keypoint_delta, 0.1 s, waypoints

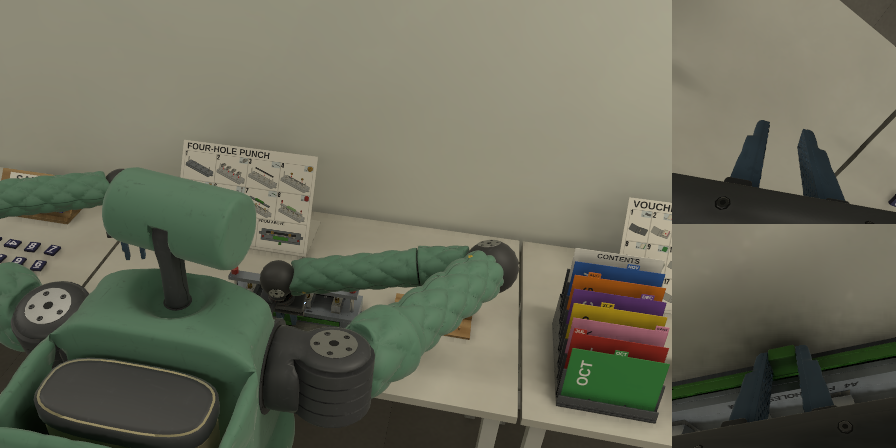R -105 1271 1333, 7 94 33, -98 0 21, 23. L -503 1124 1412, 0 100 0, -99 0 -13, 28. Base. Camera 1296, 1 59 81, 100 -2 0

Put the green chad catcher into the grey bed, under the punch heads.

R500499503479500505523500496 L499501501501499500501499498 B500500500
